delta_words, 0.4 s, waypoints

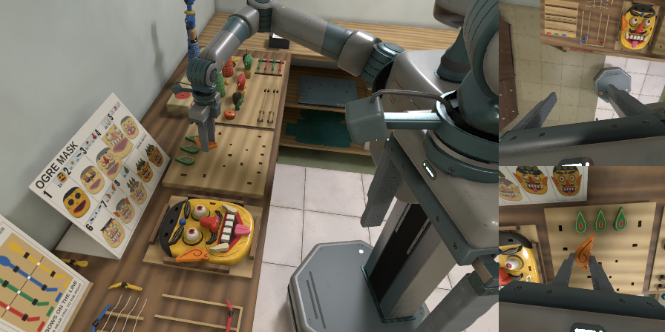R -123 700 855, 0 100 1, 35 -1 94, 37. L 168 327 189, 0 100 0, -11 0 99, 128. Base. Camera 795, 1 68 73, 100 -2 0

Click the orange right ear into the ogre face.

R right 30 down 15 near 171 tipaway 0 close 10 L near 1 tipaway 0 B500500500
